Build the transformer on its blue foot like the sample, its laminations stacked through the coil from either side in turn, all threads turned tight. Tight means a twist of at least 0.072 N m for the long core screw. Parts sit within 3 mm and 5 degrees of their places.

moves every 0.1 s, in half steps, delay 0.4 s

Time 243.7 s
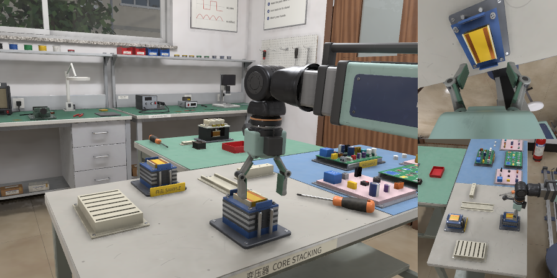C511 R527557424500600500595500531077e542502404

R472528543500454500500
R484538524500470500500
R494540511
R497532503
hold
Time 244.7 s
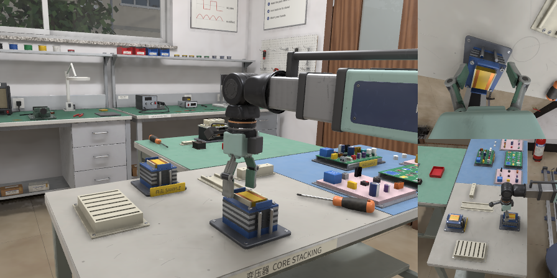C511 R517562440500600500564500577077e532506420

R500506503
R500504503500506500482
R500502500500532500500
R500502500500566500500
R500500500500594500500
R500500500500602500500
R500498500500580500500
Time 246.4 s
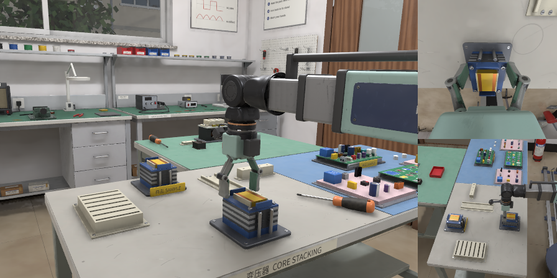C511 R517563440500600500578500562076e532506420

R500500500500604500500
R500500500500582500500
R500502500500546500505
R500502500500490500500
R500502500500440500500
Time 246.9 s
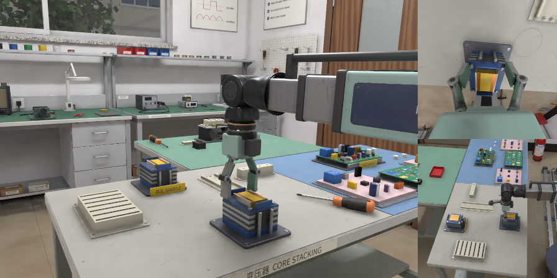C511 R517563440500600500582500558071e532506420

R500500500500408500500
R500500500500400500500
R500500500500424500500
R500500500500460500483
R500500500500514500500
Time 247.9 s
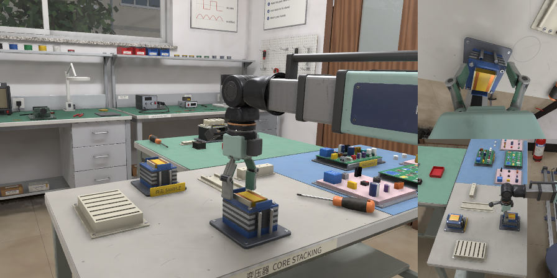C511 R517563440500600500568500573075e532506420

R500502500500488500500
R500502500500440500500
R500500500500408500500
R500500500500400500500
R500500500500422500500
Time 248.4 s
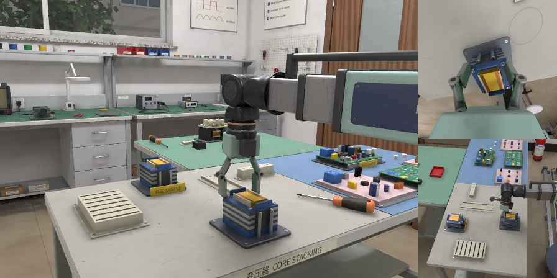C511 R517562440500600500596500527069e532506420

R500500500500460500483
R500500500500514500500
R500502500500562500500
R500500500500592500500
R500500500500604500500
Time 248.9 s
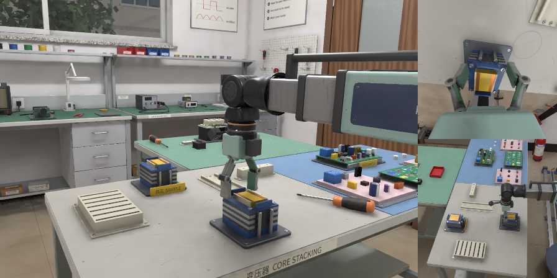C511 R517563440500600500571500571076e532506420

R500500500500580500500
R500500500500548500500
hold
hold
hold
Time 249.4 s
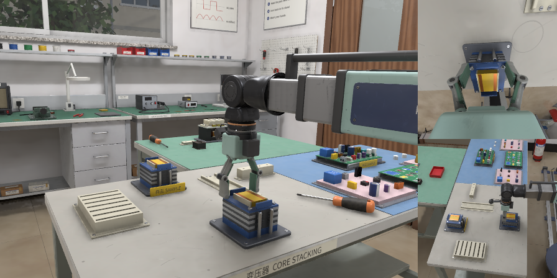C511 R517563440500600500589500545071e532506420

hold
R500502500500498500500
hold
hold
R500502500500460500510
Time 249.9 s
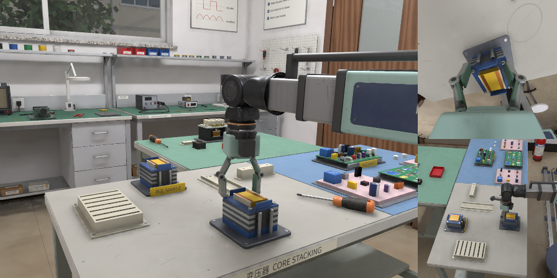C511 R517563440500600500597500524068e532506420

R500502500500426500509
R500502500500398500500
R500500500500394500500
R500500500500420500500
R500500500500458500483
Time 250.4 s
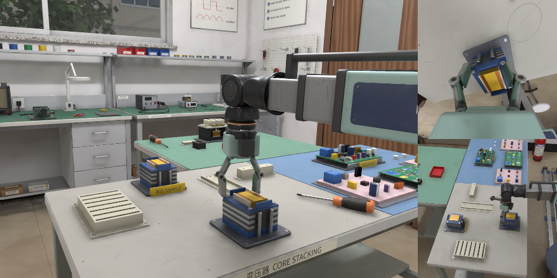C511 R517563440500600500597500525068e532506420

R500500500500514500500
R500502500500562500500
R501502499500594500500
R500500500500606500500
R501500499500584500500
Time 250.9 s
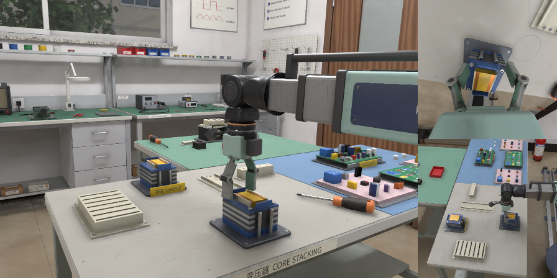C511 R517563440500600500567500574069e532506420

R500500500500546500505
R500500500500488500500
R500500500500440500500
R500500500500406500500
R500500500500398500500
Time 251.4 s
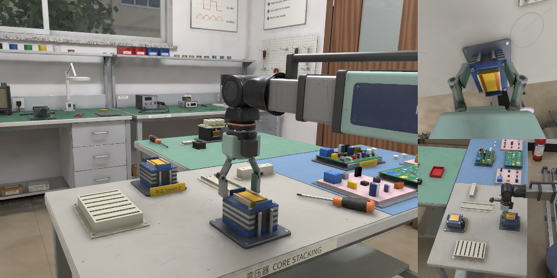C511 R517563440500600500594500533070e532506420

R500500500500422500500
R500500500500460500483
R500500500500516500500
R500502500500562500500
R500500500500594500500
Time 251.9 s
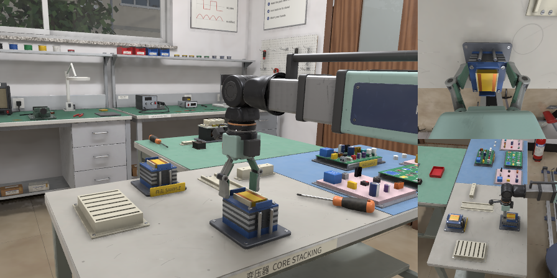C511 R517563440500600500578500562076e532506420

R500500500500604500500
R499498501500582500500
R500498500500544500510
R500500500500486500507
R500500500500438500500
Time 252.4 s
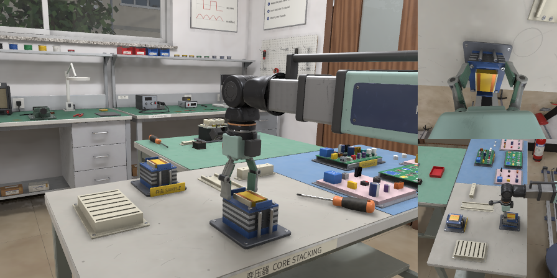C511 R517563440500600500582500557071e532506420

R500500500500404500500
R500500500500398500500
R500500500500422500500
R500500500500460500483
R500500500500514500500
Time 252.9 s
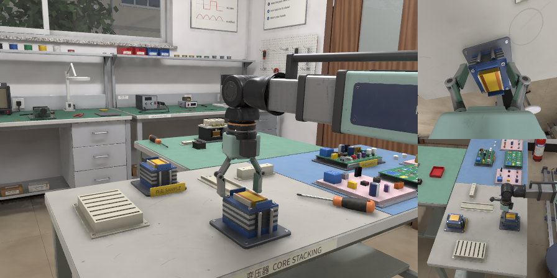C511 R517563440500600500593500537081e532506420

R500502500500562500500
R500502500500596500500
R500500500500606500500
R500498500500584500500
R500498500500546500505
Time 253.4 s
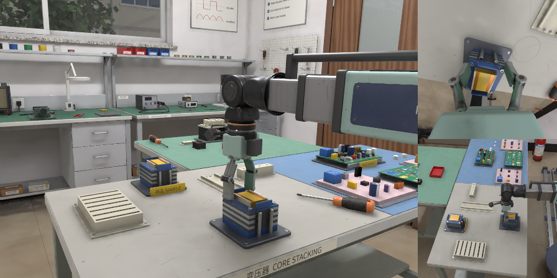C511 R517563440500600500567500574069e532506420

R500498500500488500500
R500500500500440500500
R500500500500406500500
R500500500500398500500
R500500500500422500500
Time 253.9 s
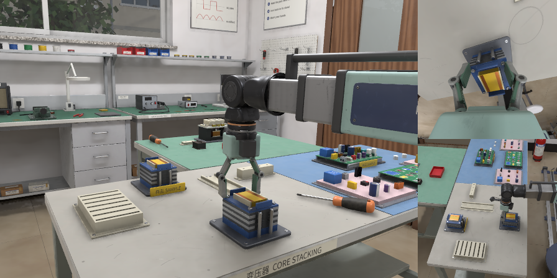C511 R517563440500600500596500527069e532506420

R500500500500460500483
R500500500500516500500
R500502500500562500500
R500500500500594500500
R499500501500604500500
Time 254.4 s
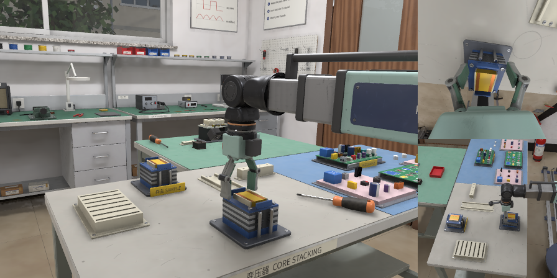C511 R517563440500600500570500571076e532506420

R500510500500580500500
R500510500500548500500
hold
hold
hold
